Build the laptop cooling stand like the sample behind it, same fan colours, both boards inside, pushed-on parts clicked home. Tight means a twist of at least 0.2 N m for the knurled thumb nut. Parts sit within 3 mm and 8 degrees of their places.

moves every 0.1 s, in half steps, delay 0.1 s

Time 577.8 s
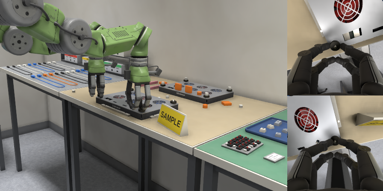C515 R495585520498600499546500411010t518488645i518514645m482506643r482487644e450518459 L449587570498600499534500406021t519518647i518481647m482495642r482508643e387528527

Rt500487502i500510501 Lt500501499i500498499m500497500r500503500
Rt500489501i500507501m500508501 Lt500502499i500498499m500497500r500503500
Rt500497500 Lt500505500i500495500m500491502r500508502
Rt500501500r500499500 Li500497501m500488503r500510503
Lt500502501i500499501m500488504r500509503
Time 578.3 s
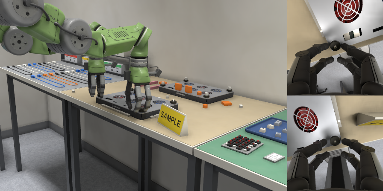C515 R495585520498600499546500411033t518475647i518524646m482523647r482477647e450518459 L449587570498600499534500406031t519524646i518476646m482486644r482516644e387528527

Lr500506502
R499498498500490500500 L499498498500492500500m500495501
R501494493500462500500 L502494495500462500500r500502501
R502492488500432500500 L505494491500430500500
R505490487500406500500 L509496490500406500500
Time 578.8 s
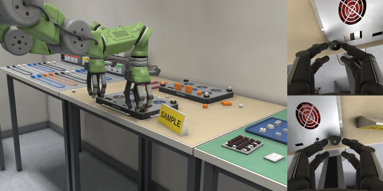C515 R495584519498600498567500426032t518476647i518524646m482523646r482477647e450518458 L450586569498600498557500418031t519524647i518477647m482477646r482523647e387528527

R512490488500390500500 L510496489500390500500r500501500
R517492493500384500500 L513498490500382500500
R515496495500382500500 L515498494500382500500
R515498500500382500500e508522508 L516500497500384500500e506506504
R516498502500382500500 L516498502500382500500
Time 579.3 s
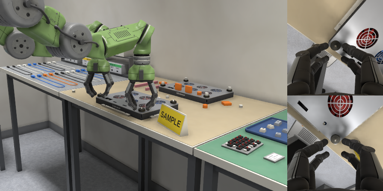C515 R499583518501600498598500520032t518476647i518524646m482523646r482477647e451522459 L454586567500600497600500507031t519524647i518477647m482477646r482523647e389531528

R514498507500382500500 L515498504500382500500
R513498510500382500500 L515496509501382497500
R510500513500382500500 L511500510501382497500
R506500515500382500500 L507500512500382500500
R502500514499382498500 L504498514500382500500
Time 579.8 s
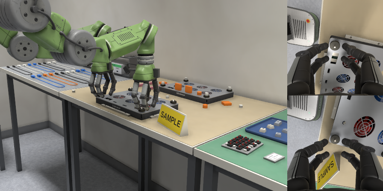C515 R503583521502600499528500596032t518476647i518524646m482523646r482477647e453526461 L457586570502600499541500591031t519524647i518477647m482477646r482524647e391534530

R498498516500384500500 L503498516500382500500
R494498516500384500500 L498498516500382500500
R491498515502382499500 L494498516499382498500
R488500514501382497500 L490498513499384498500
R487500510503382497500 L486498513500382500500
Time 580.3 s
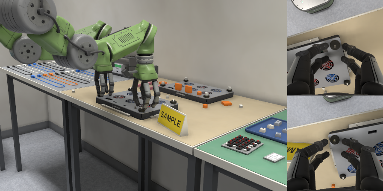C515 R501583525502600502430500571032t518476647i518524646m482523646r482477647e453529463 L457586574502600501440500580031t519524647i518477647m482477646r482524647e392537531

R483498507504382498500 L485498511500382500500
R482498503504382498500 L483498507500382500500
R482502499504382500500 L481500502500384500500
R483506496503382501500 L482498499500384500500
R483508492502384499500 L483498496500382500500
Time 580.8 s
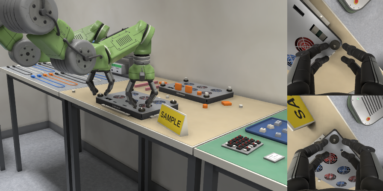C515 R497584526498600506404500472032t518476647i518524646m482523646r482477647e452532461 L453585576500600502401500486031t519524647i518477647m482477646r482524647e391539531

R485508491502388499500 L484500494500386500500
R487508490500400500500e503518503 L485504491500398500500e497502499
R492506491500420500500 L490506491500420500500
R495504493500456500500 L492504492500458500500
L497500497502486499500
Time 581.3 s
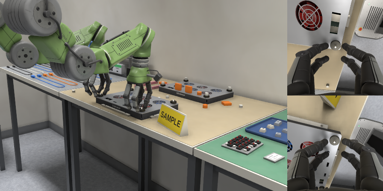C515 R495585524494600504451500413032t518476647i518524646m482523646r482474647e452536461 L450586575498600501440500420031t519524647i518477647m482477646r482524647e390540530

L499498498
Rr500503499
Rt500504500i500496500m500496500r500501500 Lt500495500i500504500m500503501r500496500
R499500498t500505500i500495500m500495500 Lt500494500i500505500m500504501r500495500
Rt500505500 L499498498t500494500i500505500m500504500r500495500
